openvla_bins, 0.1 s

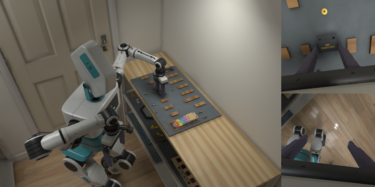R -119 286 1259, 4 73 68, -39 63 -67, 128. L 140 -8 1885, 3 73 68, 42 61 -67, 60. Base. Camera 1308, -3 -73 -68

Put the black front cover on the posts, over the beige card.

128 128 128 128 128 128 255 128 128 128 128 128 128 104 128 128 128
